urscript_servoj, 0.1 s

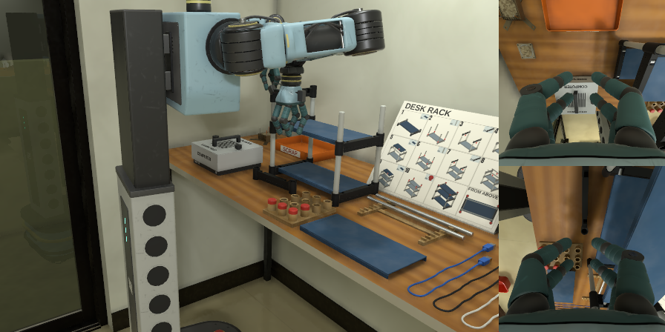R joints 98 12 -103 110 94 -78 80, 338 31 979, 0 -1 -100, 96 28 -1, 27, tips 19 -22 131, 19 21 131, -19 21 131, -19 -21 131. L joints 97 73 -91 103 -87 95 -51, 458 363 1057, 0 0 -100, 16 -99 1, 25, tips 19 21 131, 19 -21 131, -19 -21 131, -19 21 131. Torso joints 747. Base. Camera -323 -1116 1297, 40 86 -31, 91 -42 1
servoj([1.7047, 0.2092, -1.7899, 1.9192, 1.6340, -1.3598, 1.4004]) # right
rq_move(194) # right
set_thumb([0.019, -0.022, 0.131]) # right
set_index([0.019, 0.021, 0.131]) # right
set_middle([-0.019, 0.021, 0.131]) # right
set_ring([-0.019, -0.021, 0.131]) # right
servoj([1.6960, 1.2685, -1.5856, 1.7893, -1.5110, 1.6586, -0.8896]) # left
rq_move(198) # left
set_thumb([0.019, 0.021, 0.131]) # left
set_index([0.019, -0.021, 0.131]) # left
set_middle([-0.019, -0.021, 0.131]) # left
set_ring([-0.019, 0.021, 0.131]) # left
set_torso([0.747])
set_base([0.000, 0.000, 0.0000])

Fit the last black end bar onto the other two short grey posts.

servoj([1.5782, -0.0025, -1.8859, 1.7239, 1.5221, -1.2602, 1.4638]) # right
rq_move(193) # right
set_index([0.019, 0.022, 0.131]) # right
servoj([1.6981, 1.2665, -1.5844, 1.7888, -1.5101, 1.6615, -0.8874]) # left
set_ring([-0.019, 0.020, 0.131]) # left
set_base([0.000, 0.000, 0.0003])
